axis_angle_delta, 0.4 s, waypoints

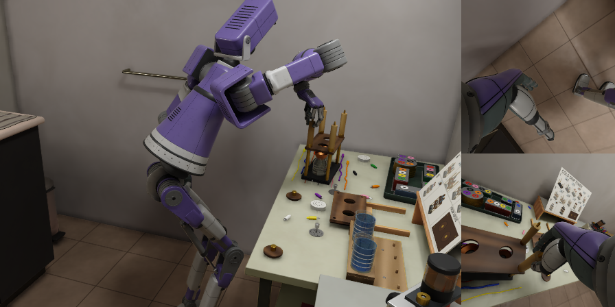R 421 -106 1012, 1 0 -100, 33 -94 0, 19, tips 13 29 125, 23 63 126, 6 63 126, -11 43 56. L 17 366 485, -53 -61 -59, -30 -52 80, 96, tips 15 12 123, 21 -106 124, 4 -106 125, -13 -107 122. Base. Camera -553 -1482 1512, 38 85 -37, 92 -39 5

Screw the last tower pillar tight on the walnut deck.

right position: 0.2 0.0 -0.1; rotation: 0.00 0.01 1.00 36.4; gripper: 2.7; thumb: 0.1 -0.5 0.0; index: 0.0 0.5 0.0; middle: 0.0 0.5 0.0; ring: 0.0 0.0 0.2
left position: 0.0 0.0 0.0
base: 0.0 0.0 0.0
